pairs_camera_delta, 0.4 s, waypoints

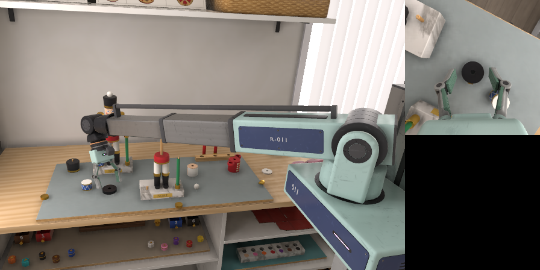R -351 180 1225, 23 97 7, -74 22 -63, 69. Base. Camera 705, 6 -92 -38

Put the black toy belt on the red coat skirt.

position x=-1 y=+16 z=+6 rotation rx=-0.1 ry=-0.3 rz=-0.6
